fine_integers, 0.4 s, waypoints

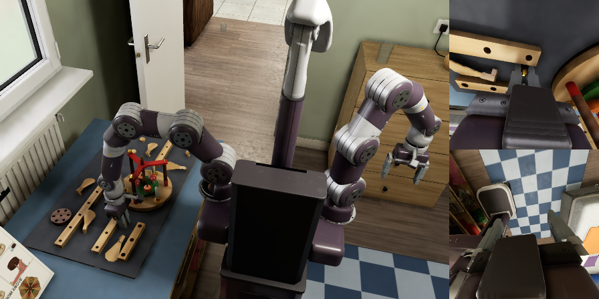R 225 -378 305, 0 0 -100, 0 -100 0, 94. L 18 548 25, -1 -11 -99, 100 -6 0, 14. Base. Camera -796 49 1166, 75 13 -65, 21 -98 5
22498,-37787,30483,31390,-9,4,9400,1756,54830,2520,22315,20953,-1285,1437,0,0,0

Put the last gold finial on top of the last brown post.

22502,-37780,30482,31393,-8,1,9400,1873,54486,5224,22323,20964,-1278,0,-24,1,0
